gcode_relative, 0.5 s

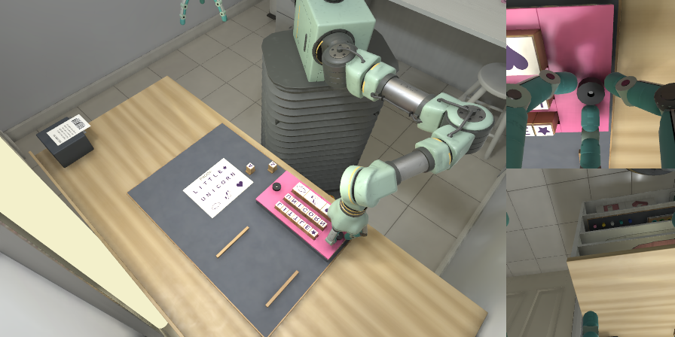R 423 -158 236, 0 0 -100, 0 100 0, 142, tips 0 -82 147, 71 41 147, -71 41 147. L 120 634 56, 0 0 -100, -92 39 0, 29, tips 0 23 147, 19 -11 147, -19 -11 147. Base. Camera 383 967 882, -6 -57 -82, -99 13 -1

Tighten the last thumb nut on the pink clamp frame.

T2 G91 G1 X0.2 Y0.0 Z-3.0 A0.0 B0.1 C37.4 S6.9
T2 M100 (thumb) 0.0 -4.0 0.0
T2 M100 (index) -4.8 2.4 0.2
T2 M100 (middle) 3.9 2.9 0.1
